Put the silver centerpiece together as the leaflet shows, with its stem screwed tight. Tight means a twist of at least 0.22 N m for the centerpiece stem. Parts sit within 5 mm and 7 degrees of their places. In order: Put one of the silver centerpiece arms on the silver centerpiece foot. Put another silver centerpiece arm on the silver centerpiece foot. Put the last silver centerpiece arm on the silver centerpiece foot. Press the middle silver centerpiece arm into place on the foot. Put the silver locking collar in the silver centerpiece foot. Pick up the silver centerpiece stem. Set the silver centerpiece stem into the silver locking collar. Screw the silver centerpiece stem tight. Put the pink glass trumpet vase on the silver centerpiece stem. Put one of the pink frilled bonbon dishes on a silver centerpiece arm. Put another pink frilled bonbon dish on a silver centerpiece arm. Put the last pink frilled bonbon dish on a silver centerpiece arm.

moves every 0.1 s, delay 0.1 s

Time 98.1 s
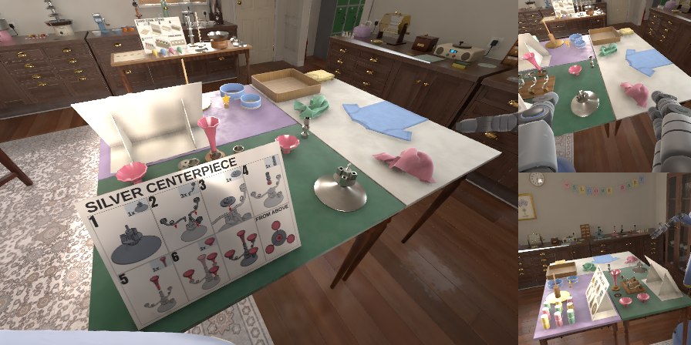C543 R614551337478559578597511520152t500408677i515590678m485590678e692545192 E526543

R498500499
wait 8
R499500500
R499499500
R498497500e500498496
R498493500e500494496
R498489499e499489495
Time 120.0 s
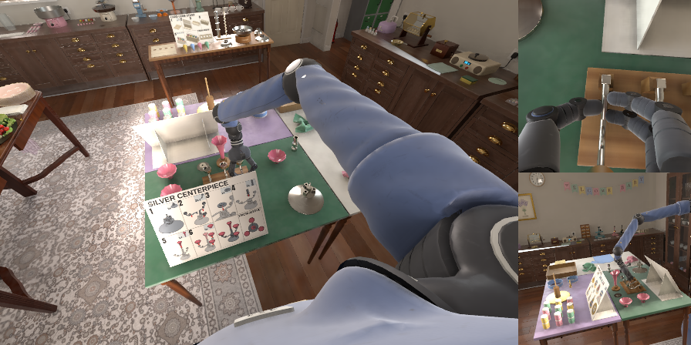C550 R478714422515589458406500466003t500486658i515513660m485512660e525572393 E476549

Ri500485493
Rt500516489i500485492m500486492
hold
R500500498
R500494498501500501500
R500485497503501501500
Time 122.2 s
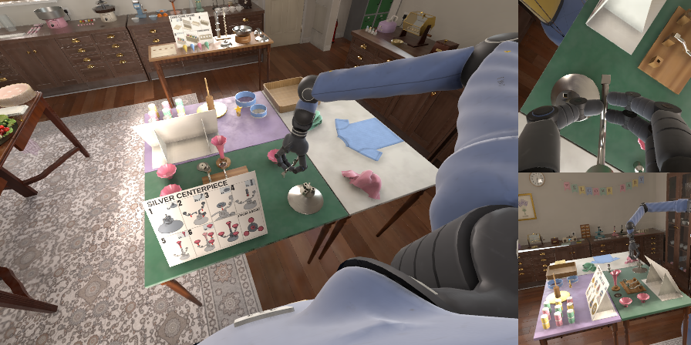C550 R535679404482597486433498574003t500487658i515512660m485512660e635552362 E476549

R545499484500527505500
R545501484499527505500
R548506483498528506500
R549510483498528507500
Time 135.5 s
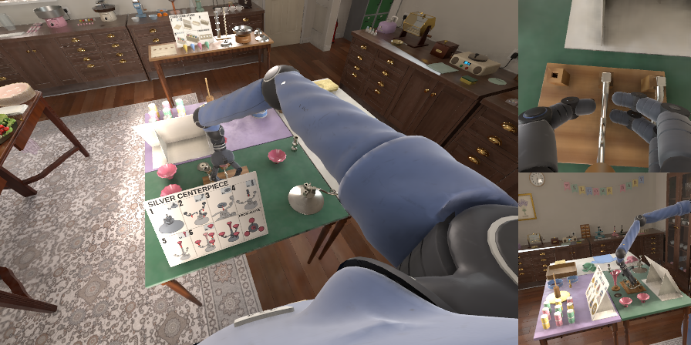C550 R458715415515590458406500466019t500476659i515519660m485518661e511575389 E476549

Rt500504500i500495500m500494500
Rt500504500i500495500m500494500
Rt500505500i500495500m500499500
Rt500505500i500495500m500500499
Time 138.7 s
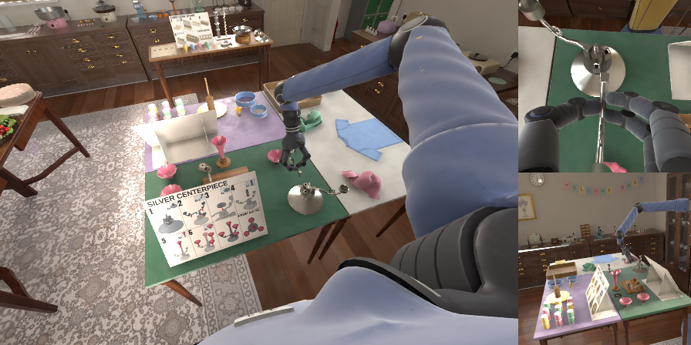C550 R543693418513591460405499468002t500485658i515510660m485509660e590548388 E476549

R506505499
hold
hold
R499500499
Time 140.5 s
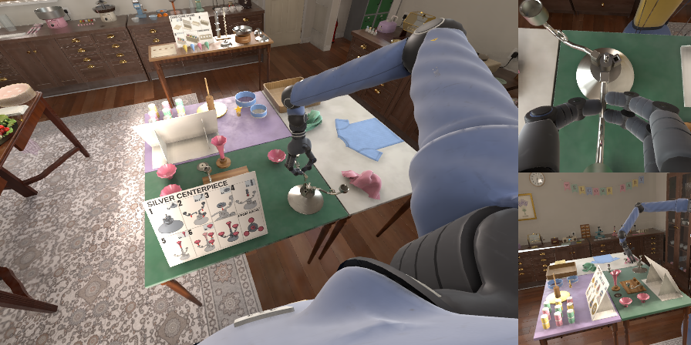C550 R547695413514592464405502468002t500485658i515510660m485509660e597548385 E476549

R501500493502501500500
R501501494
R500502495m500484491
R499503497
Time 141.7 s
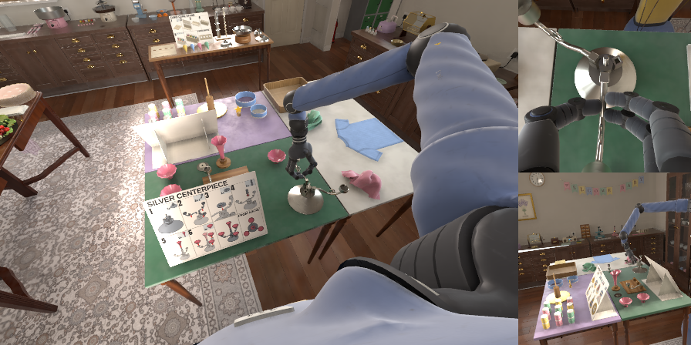C550 R548699411514593466405502469002t500485658i515510659m485510661e599551384 E476549

hold
hold
R499499499
R499499499
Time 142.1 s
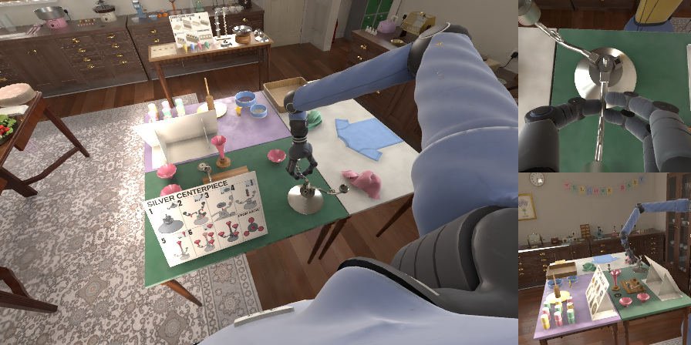C550 R548698411513593466405502469002t500485659i515510659m485509661e600550384 E476549

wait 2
R499498498502500501500
hold
R499500498
R499503498
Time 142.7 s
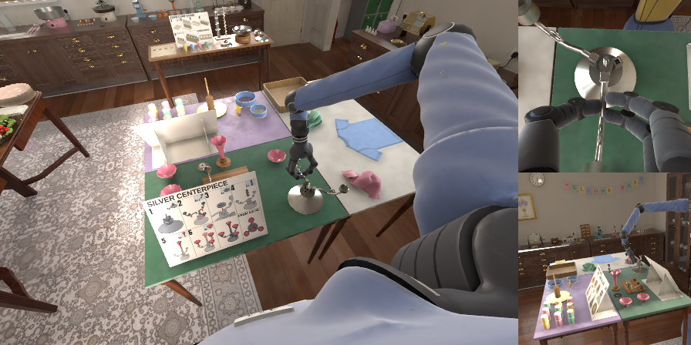C550 R548698411513594468405502469002t500485659i515510659m485509661e601549383 E476549

R499505499
R499505499
R499505499
R499505499
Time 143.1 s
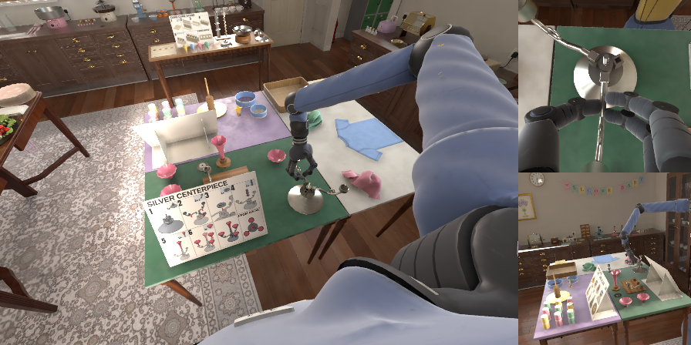C550 R548700411513594468405502469002t500485659i515510659m485509661e601551384 E476549

R499505499m500483488
R499505498
hold
R500498499
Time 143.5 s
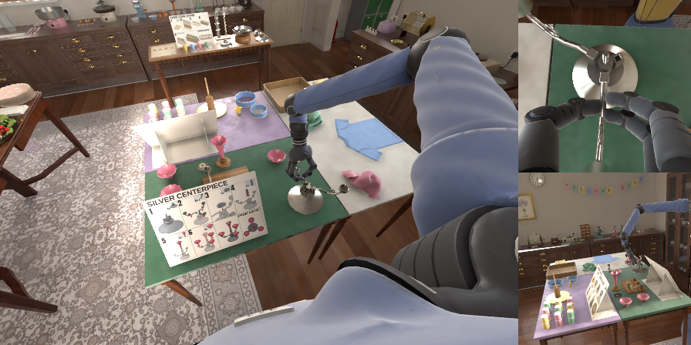C550 R548701411513594467405502469002t500485658i515509659m485510661e600552384 E476549

hold
hold
hold
hold
hold
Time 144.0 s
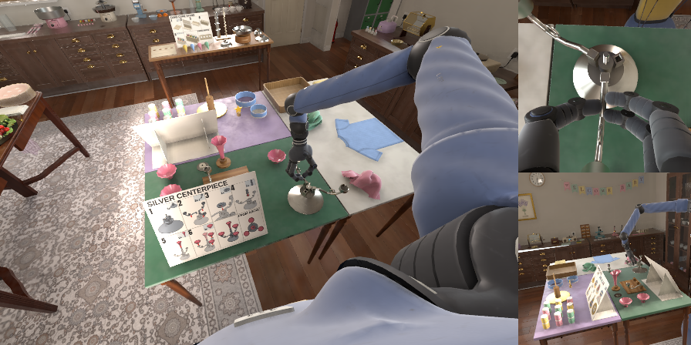C550 R548701411513594468405502469002t500485658i515510660m485509661e601551384 E476549

R499500499t500509495i500493496m500491494
Rt500500501i500499500m500499500
Rt500498500i500501500m500501500
Rt500497500i500503500m500503500
R499500498t500496499i500504499m500504499
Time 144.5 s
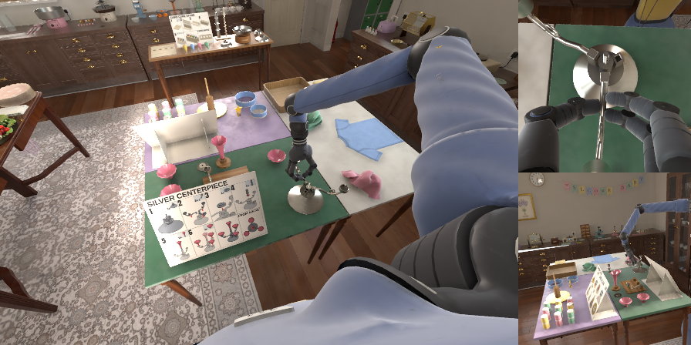C550 R548701411513594468405502469005t500483659i515511660m485511662e601551384 E476549

Rt500493500i500509500m500511499
Rt500486501i500517500m500519498
Rt500488501m500516499
Rt500492501
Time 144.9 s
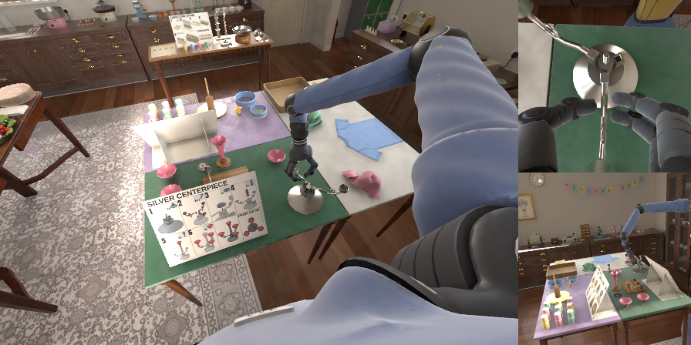C550 R548701411513594468405502469032t500471659i515525660m485527660e601551384 E476549

Rm500503500
Rt500500499
hold
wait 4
R499492500
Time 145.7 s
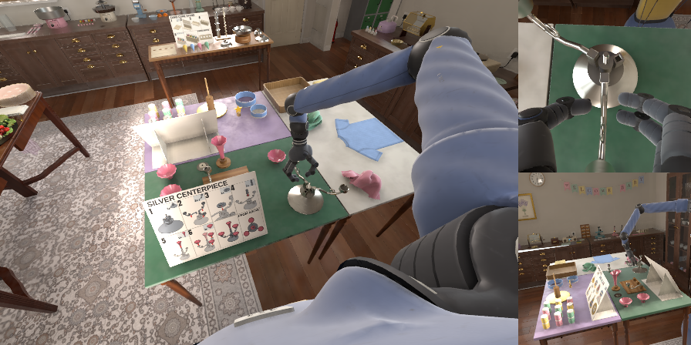C550 R548701411513594468405502469038t500469659i515529660m485530660e601551384 E476549

R496484501
R483478502500499499500
R469478502499499499500
R454485502498500499500e472498512
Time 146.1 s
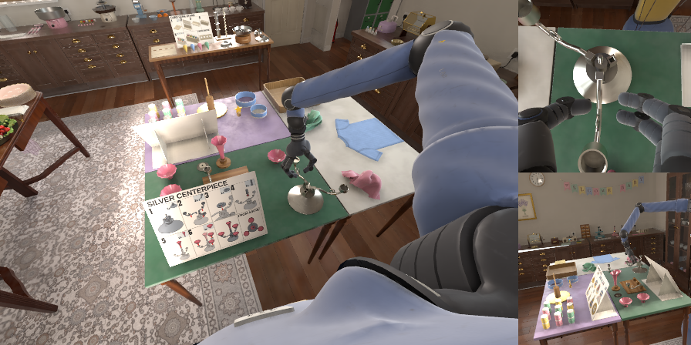C550 R541692412513594468405502468038t500469659i515529660m485530660e597548385 E476549

R445494502498500499500
R441499502498500500500
R441502500498500500500
R440502499498500500500e457511511
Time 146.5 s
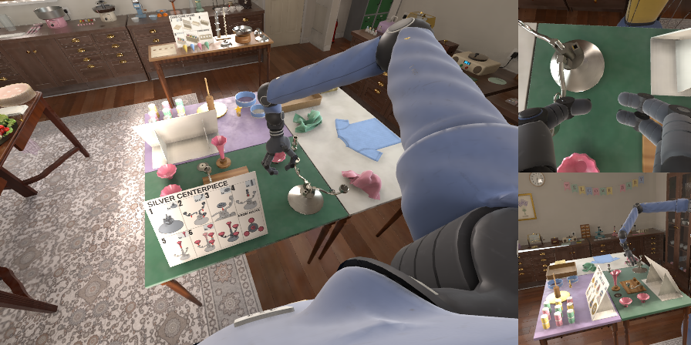C550 R517691413514593465405502468038t500469659i515529660m485530660e577550392 E476549

R439502499e456509509
R439503499499500500500
R439503500498499500500
R439503500
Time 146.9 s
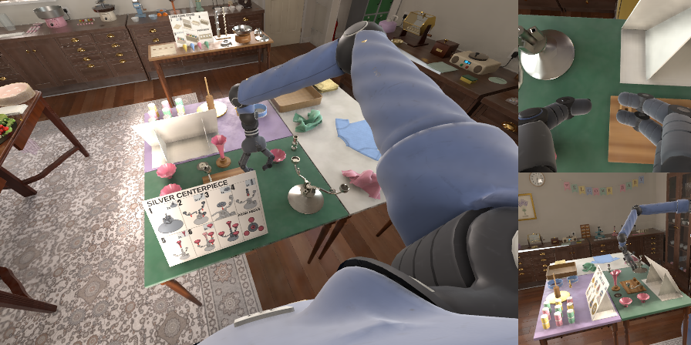C550 R490691414515591462406501467038t500469659i515529660m485530660e551553395 E476549

R439503499499500500500e453513500
R440503499499500500500e452512497
R439503500499500500500e448513495
R442505499499500500500e449515493
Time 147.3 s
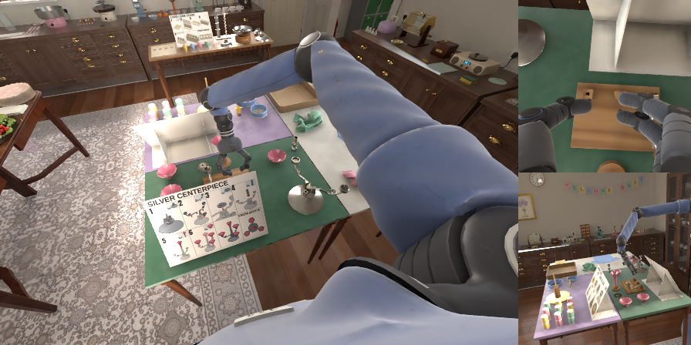C550 R464693414515590460406501467038t500469659i515529660m485530660e525559394 E476549

R443505498499500500500e450515489
R448508497499500500500e450510486
R454512495499500500500e453510485
R470513494
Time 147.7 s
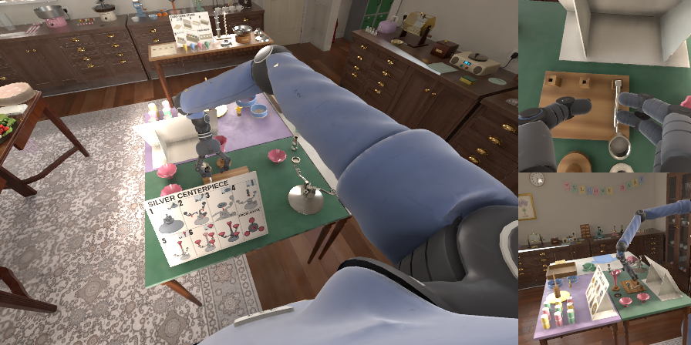C550 R441697413516589457406501467038t500469659i515529660m485530660e498563387 E476549

R486512494
R496507497
hold
hold
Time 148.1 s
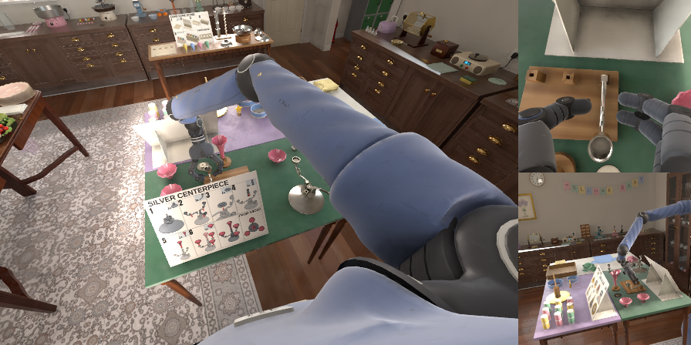C550 R437700412515589458406501467038t500469659i515529660m485530660e494566385 E476549

hold
hold
R500509497t500506500i500495500m500495500
R501518496500499501500
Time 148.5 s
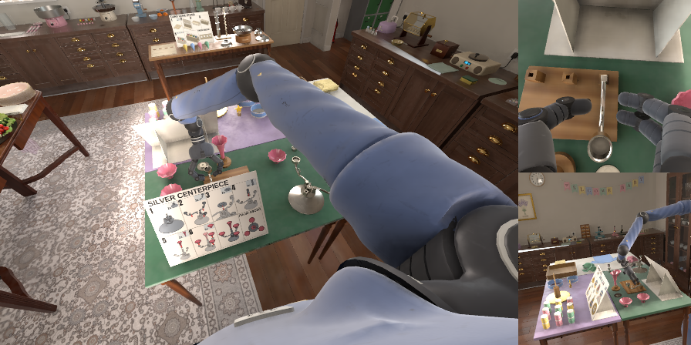C550 R437701412515589458406500467036t500470659i515529660m485529660e494567385 E476549

R502525494
R503527492i500495500m500495500
R503524491t500502500i500496500m500495500
R502518492i500496500
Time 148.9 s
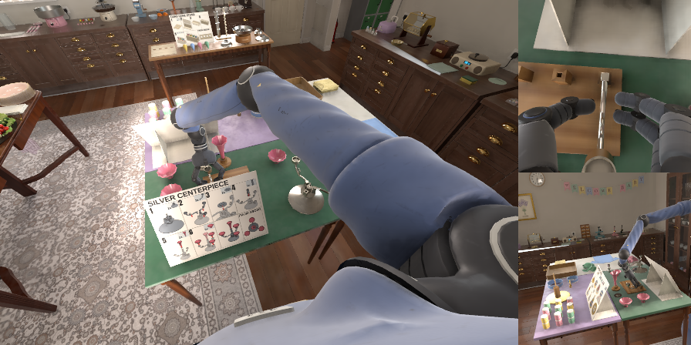C550 R438712409515589458406500466025t500475659i515523660m485523660e494574384 E476549

R501509495t500503500i500495500m500495500
Rt500503500m500495500
Rt500504500i500496500
Rt500504500i500496500m500495500
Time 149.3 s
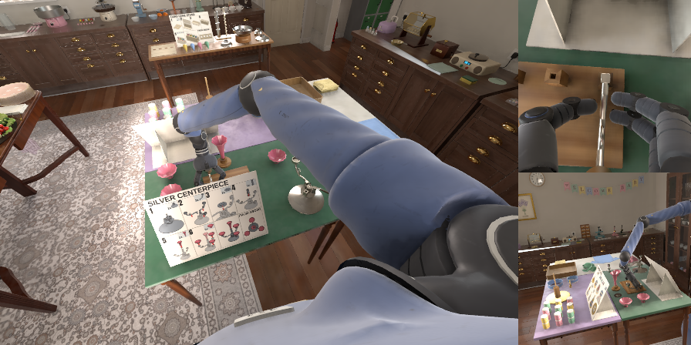C550 R439714408515589458406500466017t500478659i515518660m485517660e495576384 E476549

Rt500504500i500496500m500495500
Rt500504500i500496501
Rt500504499i500496500m500495500
Rt500504499i500495500m500495500
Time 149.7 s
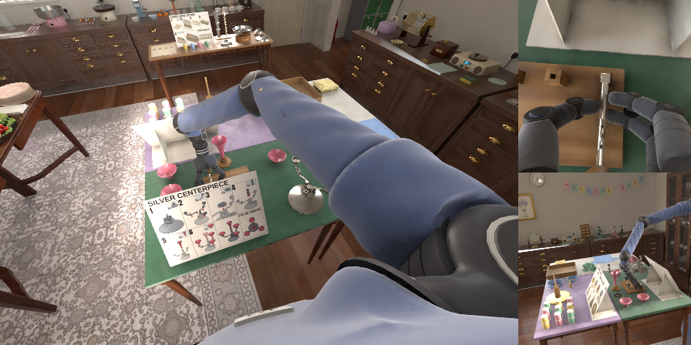C550 R439714408515589458406500466008t500483659i515514660m485513660e495576384 E476549

Rt500499500i500495500m500500501
Rt500500499i500499500m500499500
Rt500507496i500495497m500495497
Rt500514492i500491494m500489494
Rt500518489i500487491m500486491
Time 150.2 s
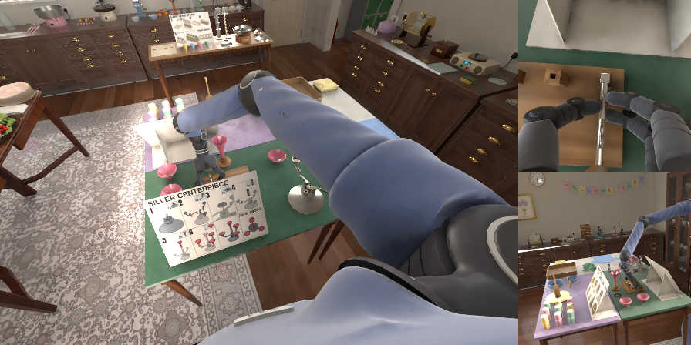C550 R439714408515589458406500466003t500485657i515511660m485511660e495576384 E476549

Ri500487492
Rt500516490i500485491m500485491
hold
R500497498m500485492
R500492498502500501500
R502482499503500501500
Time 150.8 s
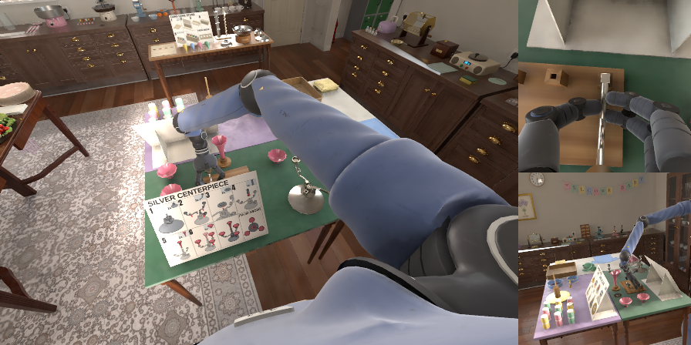C550 R439713408514590459406500466002t500486658i515511660m485510660e498574385 E476549

R504471501502499501500
R513469506501494502500e528471511
R530477514502487504500
R543485520504481506500
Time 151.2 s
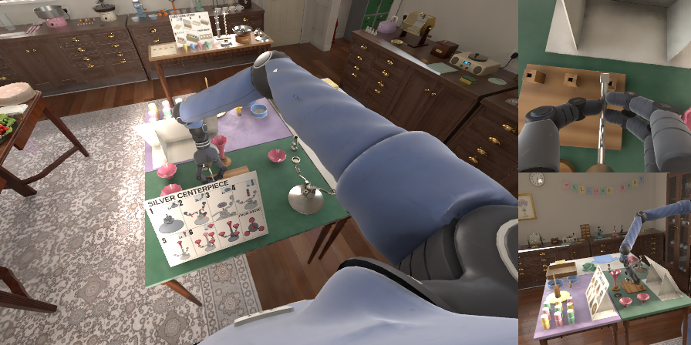C550 R446702411515592464410497457002t500485658i515511660m485510660e508562390 E476549

R551490523505477506500
R555492520505474506500e556477512
R558493514505471505500e561480509
R560492507506468504500e564477506
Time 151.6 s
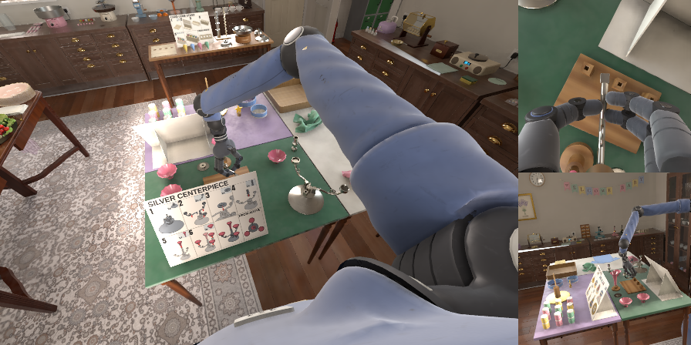C550 R470699421518596477434494425002t500485658i515511660m485510660e528551394 E476549

R560492499506466503500e565472503
R560492490505466502500e569479500
R558492484505466500500e568487497
R556493479505465498500e568493494
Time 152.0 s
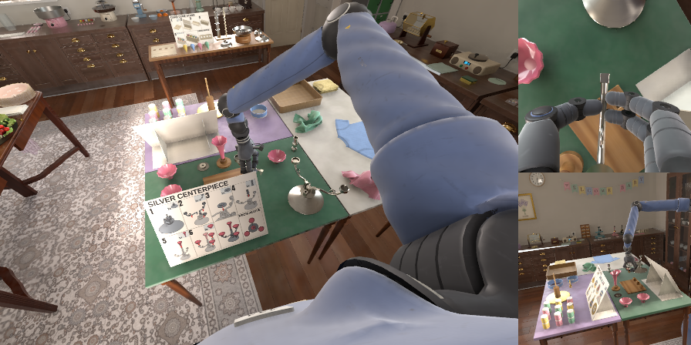C550 R497696418521598496481500402002t500485658i515510660m485510660e553540395 E476549

R554493472504465497500e568496491
R552493466504466495500e570499488
R548494460503467493500e572517486
R542494454503470492500e565519485
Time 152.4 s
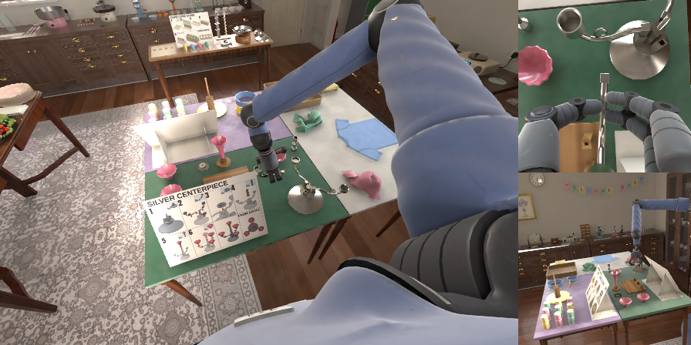C550 R520692405524596514534505406002t500485658i515510660m485510660e578541391 E476549

R536495450503473492500e546508487
R529499447502475491500e530505491
R523502451501478492500e520507494
R518507460501484493500e515510496
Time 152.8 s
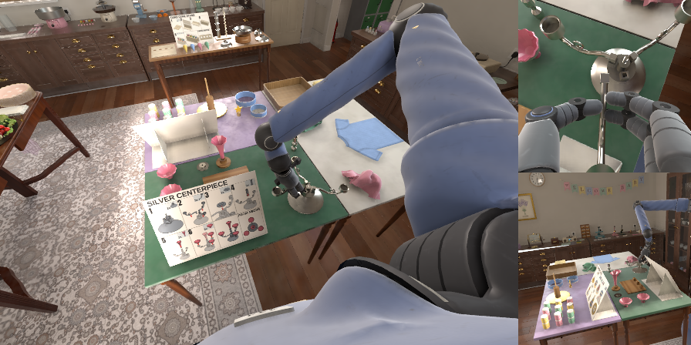C550 R534691384526592528568503427002t500485658i515510660m485510660e583542390 E476549

R511511474501491495500
R505510487500496497500
R501506494
hold
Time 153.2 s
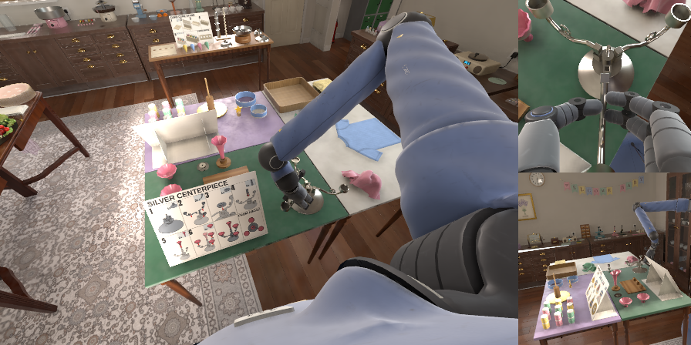C550 R538694377528591532575500434002t500485658i515510660m485510660e580546391 E476549

hold
hold
Rt500516490m500485490
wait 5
R498500497
hold
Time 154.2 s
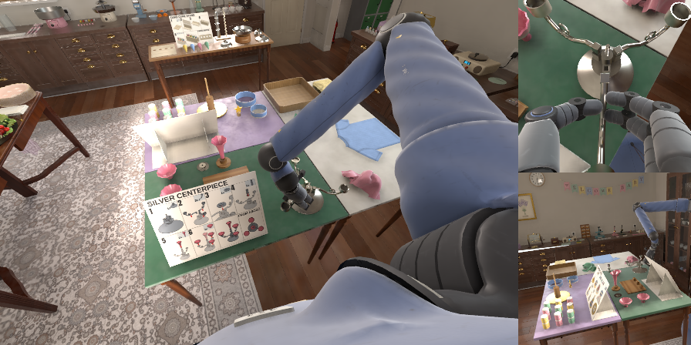C550 R538694377528591531575500433002t500485658i515510660m485510660e579546391 E476549

hold
hold
R499500499
R501500500499500500500
R502500501499500501500
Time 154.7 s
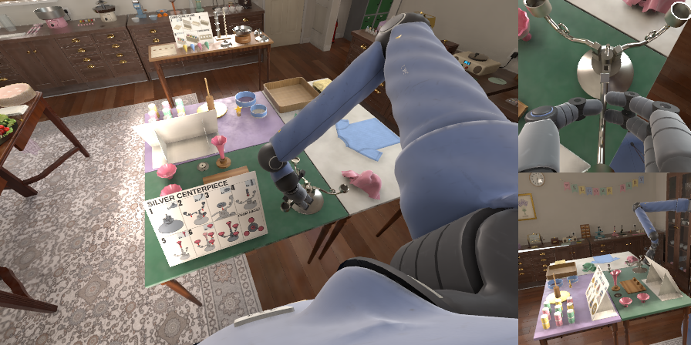C550 R539694377528591531575500433002t500485658i515510660m485510660e580546391 E476549

R502499502499500501500
R503499502498500501500
R503500502
R502500501
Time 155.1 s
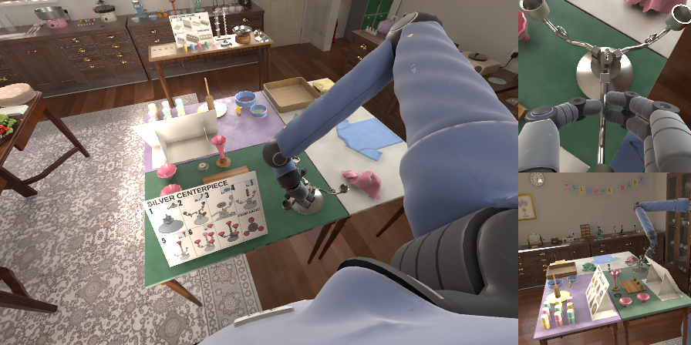C550 R540694379527592529575500433002t500485658i515510660m485510660e586545389 E476549

R502500501499500501500e542507486
R502500502e549510482
R503499502498500501500e548511483
R504499502e545509483
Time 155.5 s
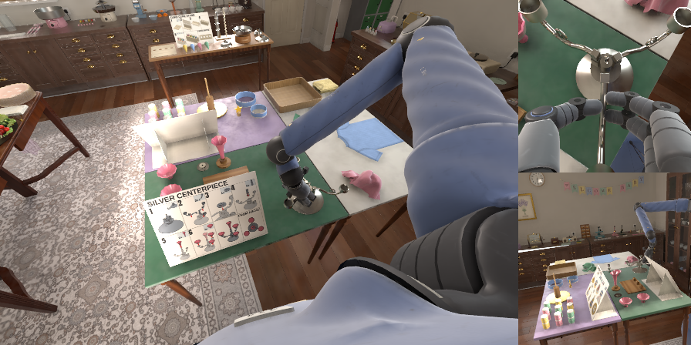C550 R542694380526592528575499433002t500485658i515510660m485510660e593548387 E476549

R503500503
R502501502499500501500
R500502501
R500503500
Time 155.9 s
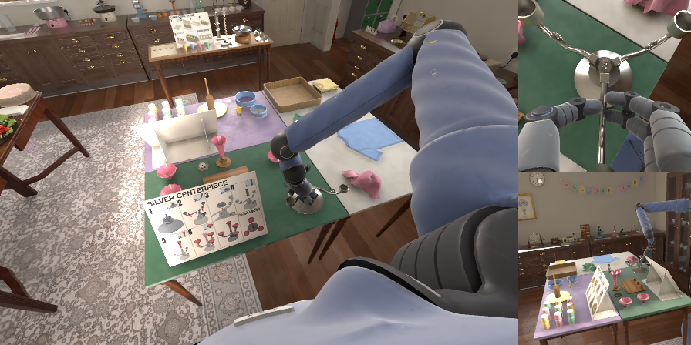C550 R543695382525593527575499434002t500485658i515510660m485510660e598548385 E476549

R499504499
R499504498
R499504497
R499505497
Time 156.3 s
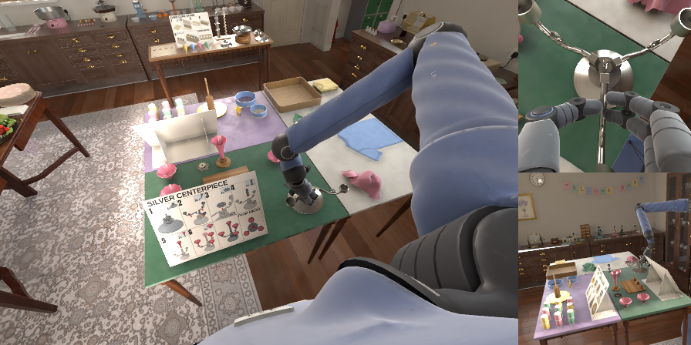C550 R544697382525593527575499433002t500485658i515510660m485510660e598550385 E476549

R498505498
R498505498
R498505498t500516491i500486492m500484489
R498505498
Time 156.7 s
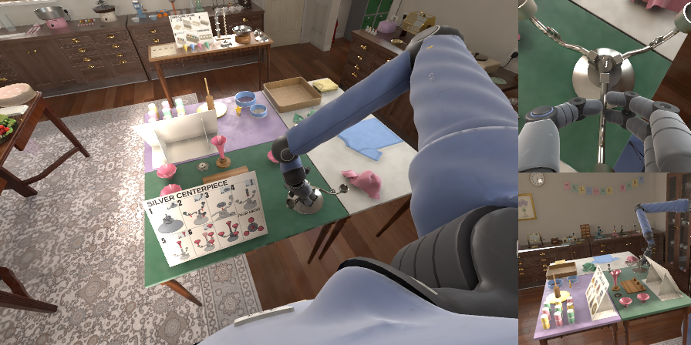C550 R544699382525593527575499433002t500485658i515510660m485510660e597551385 E476549

R498505498
R498505497
R499505497e532517485
R499504498e534518484
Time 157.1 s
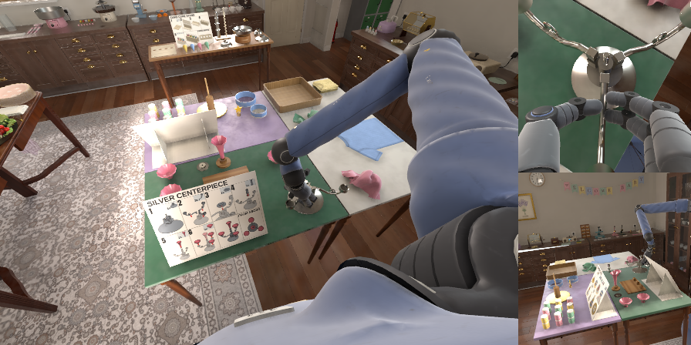C550 R544700382525593527575499433002t500485658i515510660m485510660e598553385 E476549

R499502497e530510486
R499499498500500500500e525501489
Re524500489
hold
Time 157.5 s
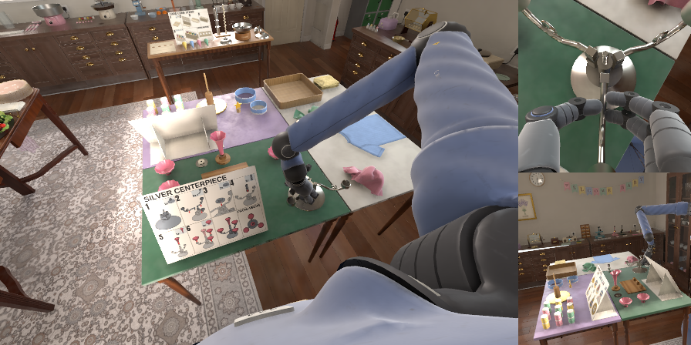C550 R544694382525593527575499434002t500485659i515510660m485510660e599549385 E476549

hold
hold
hold
R498500498t500512493i500490494m500487492
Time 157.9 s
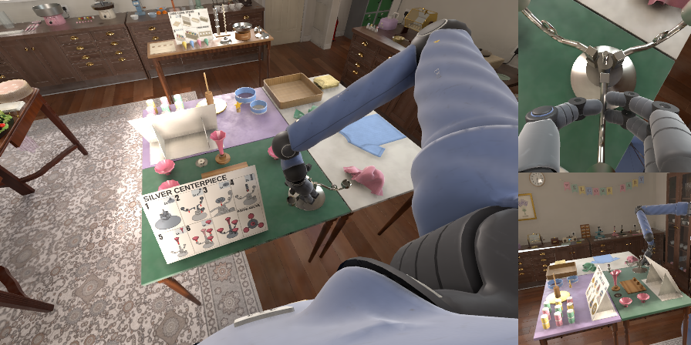C550 R544694382525593527575499434002t500485659i515510660m485510660e599548385 E476549

Rt500504498i500496498m500495498
Rt500499500i500501500m500501500
R498499498499500500500t500498500i500502500m500502500
Rt500496500i500503500m500504500
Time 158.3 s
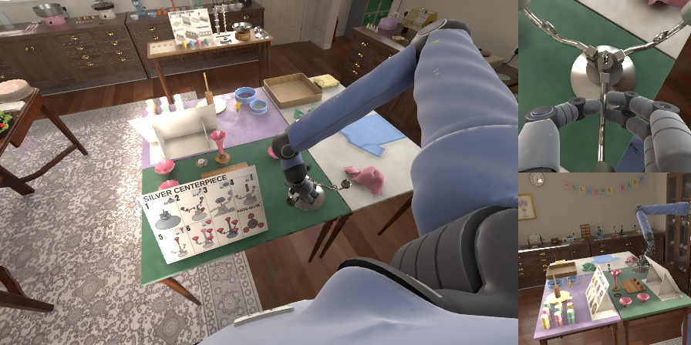C550 R544694382525593527575499434005t500484659i515511660m485511661e599548385 E476549

Rt500495500i500504500m500505500
Rt500489500i500513500m500513500
Rt500487501i500516500m500516500
Ri500514500
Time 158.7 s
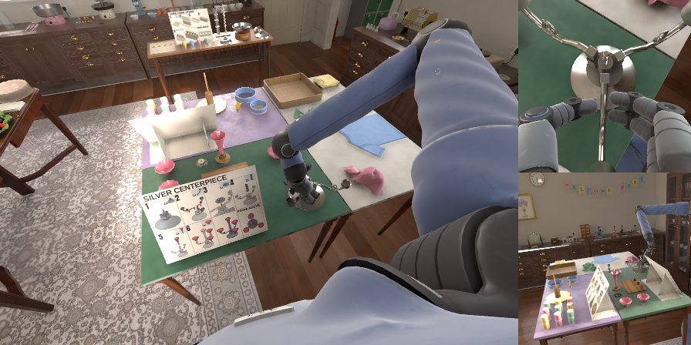C550 R544693382525593526575499434025t500474659i515522660m485522661e599548385 E476549

hold
Rt500498500
Rt500500499m500501499
hold
hold
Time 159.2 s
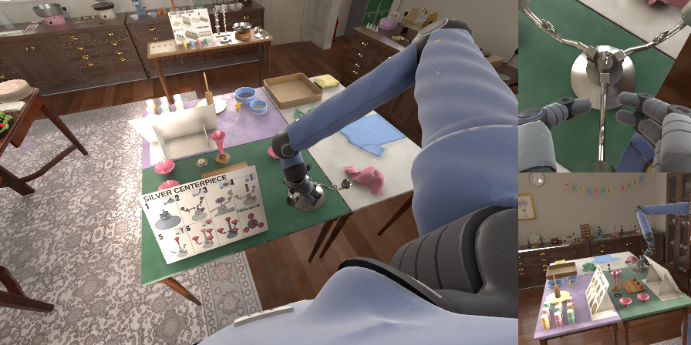C550 R544694382525593526575499434038t500469659i515530660m485529660e599548385 E476549

hold
R497491497500501500500
R497481498500499500500
R503473505500488500500
R510471513500477499500
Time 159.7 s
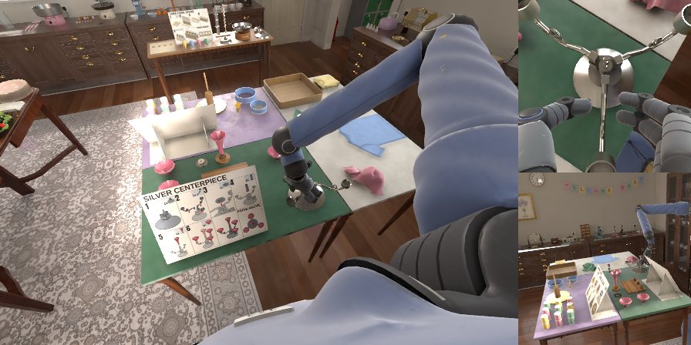C550 R544686383523593528580499439038t500469659i515530660m485529660e605543382 E476549

R514480516501474499500e578496454
R514491517502475499500e577505451
R513496518502476499500e576513447
R513497519503476499500e575517442
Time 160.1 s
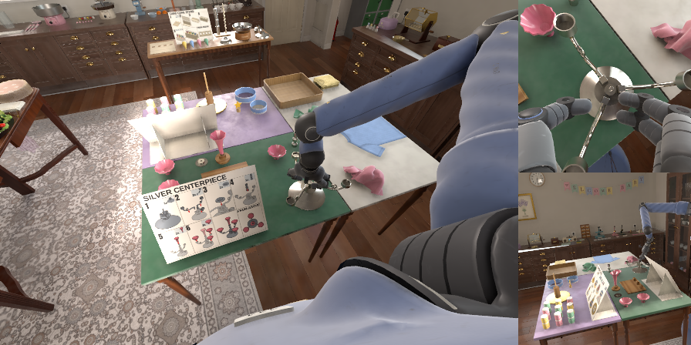C550 R550680392512592537597498474038t500469659i515530660m485530660e626542369 E476549

R513500517503476498500e576529436
R513499517504477498500
R516502518505477498500
R513507514505480498500
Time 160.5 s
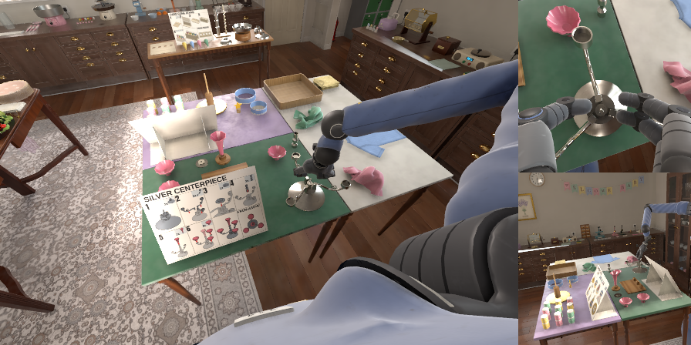C550 R556681401501590543599495509038t500469659i515530660m485530660e647550351 E476549

R507510510504486499500
R502510505502493500500e527519466
R500506501
hold
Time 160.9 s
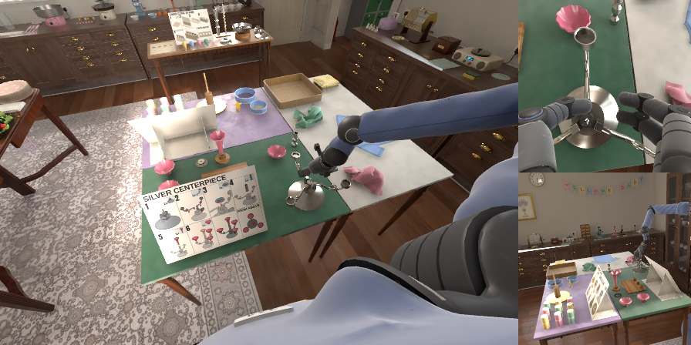C550 R558683404496588546597493522038t500469659i515530660m485530660e654554343 E476549

hold
R497500498500500500500
hold
R498500498
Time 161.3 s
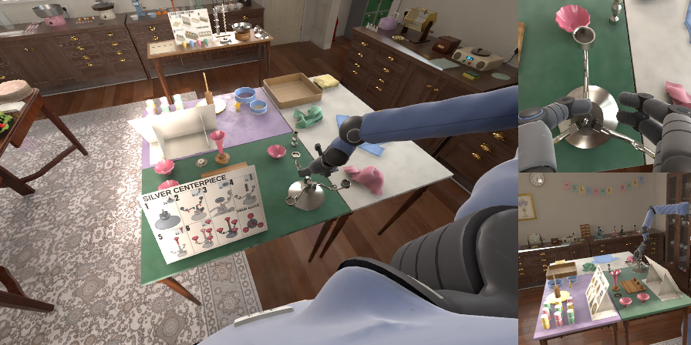C550 R558683404495588547597493522038t500469659i515530660m485530660e654554343 E476549

R498501498500500500500
hold
hold
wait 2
R498502498
